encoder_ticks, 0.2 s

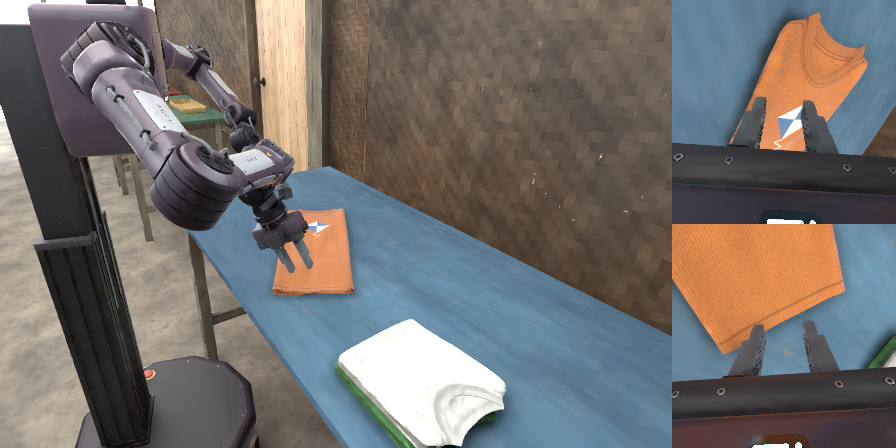R joints 41 57 -74 124 -68 -59 -100, 380 -206 74, 40 -11 -91, 78 -48 40, 37. L joints 70 66 -111 125 -28 -43 41, 415 187 83, 49 -13 -86, 87 17 47, 35. Torso joints 785. Base. Camera 217 -1011 568, 27 86 -43, 96 -29 1
2510,2701,1203,3457,1276,1377,913,37,2848,2800,787,3470,1734,1559,2519,35,785,0,0,2048

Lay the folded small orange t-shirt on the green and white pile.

2537,2664,1255,3389,1197,1473,1000,40,2852,2742,826,3457,1615,1560,2696,40,785,0,0,2048
